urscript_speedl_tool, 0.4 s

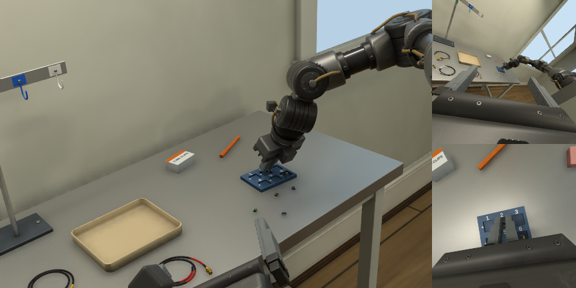R 82 656 1169, -30 84 45, 83 0 55, 9. L -28 361 457, -6 7 100, 91 -40 8, 110. Camera 684, -3 45 89, 100 7 0

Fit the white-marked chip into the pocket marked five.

speedl(in_tool([-0.057, 0.001, -0.054, 0.00, 0.00, 0.00]), a=5) # right
rq_move(241) # right
speedl(in_tool([0.000, 0.000, 0.000, 0.00, 0.00, 0.00]), a=5) # left
rq_move(0) # left
